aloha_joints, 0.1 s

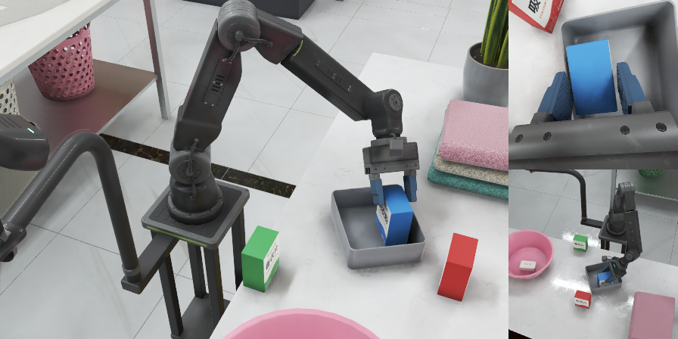R joints -27 16 117 -52 57 -61, 429 49 95, 34 -56 -75, -86 -51 0, 53. Camera 534 -820 886, -32 69 -65, 91 40 -3
[-0.468, 0.283, 2.039, -0.903, 0.990, -1.056, 0.57]

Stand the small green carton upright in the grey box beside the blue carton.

[-0.530, 0.208, 1.989, -0.820, 1.110, -1.121, 0.57]
